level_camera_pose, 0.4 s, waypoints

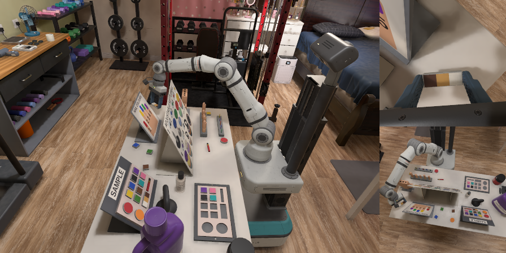R -165 732 1216, -13 98 -12, -69 0 73, 64. Camera 1607, 3 59 81, 100 -5 0
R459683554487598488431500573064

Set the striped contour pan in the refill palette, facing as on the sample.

R460645550487598488431500572059
